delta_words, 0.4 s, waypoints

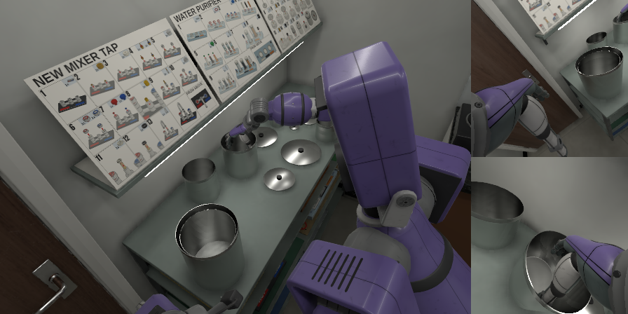R -60 736 889, 6 100 -4, -82 7 56, 92, tips 13 2 124, 21 106 121, 4 111 119, -11 114 116. L -170 545 171, 0 100 0, 78 0 -62, 96, tips 15 12 123, 21 -106 124, 4 -106 125, -13 -107 122. Base. Camera 847, -8 65 75, 99 11 0

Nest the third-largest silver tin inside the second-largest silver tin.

R up 12 tipaway 0 open 4t503478494i500510497m500508499r499507497 L right 0 B500500500
